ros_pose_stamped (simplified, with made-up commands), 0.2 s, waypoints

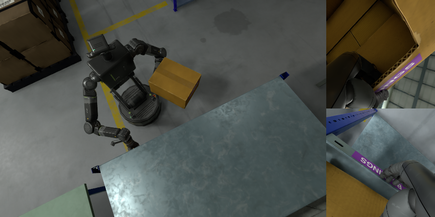R 629 -336 854, 91 -27 -32, -31 10 -95, 91, tips 15 -6 124, 21 100 125, 4 100 125, -13 100 121, -28 99 105. L 278 217 1015, -21 -7 97, -89 -39 -22, 0, tips 15 -40 123, 20 -56 125, 3 -55 124, -12 -52 120, -28 -89 109. Base. Camera 924 -130 2123, -32 15 -94, 67 73 -12
right_pose: {position: {x: 0.6285, y: -0.3356, z: 0.8543}, orientation: {x: -0.485, y: 0.653, z: -0.466, w: 0.348}}
right_gripper: {position: 0.0908}
right_thumb: {thumb_x: 0.0150, thumb_y: -0.0062, thumb_z: 0.1244}
right_index: {index_x: 0.0206, index_y: 0.0997, index_z: 0.1254}
right_middle: {middle_x: 0.0038, middle_y: 0.0996, middle_z: 0.1253}
right_ring: {ring_x: -0.0125, ring_y: 0.1001, ring_z: 0.1213}
right_little: {little_x: -0.0279, little_y: 0.0994, little_z: 0.1050}
left_pose: {position: {x: 0.2778, y: 0.2168, z: 1.0149}, orientation: {x: -0.068, y: -0.089, z: 0.831, w: 0.544}}
left_gripper: {position: 0.0000}
left_thumb: {thumb_x: 0.0148, thumb_y: -0.0405, thumb_z: 0.1235}
left_index: {index_x: 0.0201, index_y: -0.0559, index_z: 0.1246}
left_middle: {middle_x: 0.0035, middle_y: -0.0546, middle_z: 0.1243}
left_ring: {ring_x: -0.0122, ring_y: -0.0518, ring_z: 0.1197}
left_little: {little_x: -0.0279, little_y: -0.0889, little_z: 0.1093}
base: {forward: 0.0000, left: 0.0000, turn_left: 0.000}

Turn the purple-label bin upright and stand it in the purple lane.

right_pose: {position: {x: 0.6423, y: -0.3413, z: 0.8740}, orientation: {x: -0.461, y: 0.625, z: -0.508, w: 0.373}}
right_gripper: {position: 0.0912}
right_thumb: {thumb_x: 0.0147, thumb_y: -0.0060, thumb_z: 0.1245}
right_middle: {middle_x: 0.0038, middle_y: 0.0997, middle_z: 0.1253}
right_ring: {ring_x: -0.0125, ring_y: 0.1003, ring_z: 0.1213}
right_little: {little_x: -0.0279, little_y: 0.0996, little_z: 0.1051}
left_pose: {position: {x: 0.2780, y: 0.2166, z: 1.0154}, orientation: {x: -0.071, y: -0.093, z: 0.831, w: 0.544}}
left_thumb: {thumb_x: 0.0169, thumb_y: -0.0697, thumb_z: 0.1085}
left_index: {index_x: 0.0197, index_y: -0.0399, index_z: 0.1177}
left_middle: {middle_x: 0.0041, middle_y: -0.0490, middle_z: 0.1221}
left_ring: {ring_x: -0.0120, ring_y: -0.0497, ring_z: 0.1189}
left_little: {little_x: -0.0273, little_y: -0.0889, little_z: 0.1094}
base: {forward: 0.0002, left: 0.0000, turn_left: 0.000}
